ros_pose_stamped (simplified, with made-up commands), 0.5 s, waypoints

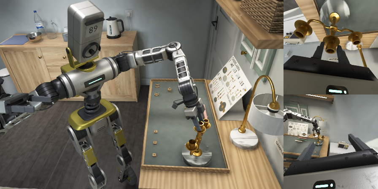R 260 -298 521, 69 72 -7, 69 -63 36, 110. L 570 283 246, 39 13 -91, -33 94 0, 41. Base. Camera 992 -391 983, -64 50 -58, 64 76 -6
right_pose: {position: {x: 0.2601, y: -0.2977, z: 0.5212}, orientation: {x: -0.611, y: -0.403, z: -0.666, w: 0.148}}
right_gripper: {position: 0.1100}
left_pose: {position: {x: 0.5698, y: 0.2829, z: 0.2464}, orientation: {x: -0.163, y: 0.964, z: 0.034, w: 0.206}}
left_gripper: {position: 0.0413}
base: {forward: 0.0000, left: 0.0000, turn_left: 0.000}

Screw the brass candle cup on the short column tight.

left_pose: {position: {x: 0.5697, y: 0.2829, z: 0.2440}, orientation: {x: -0.330, y: 0.943, z: 0.001, w: 0.036}}
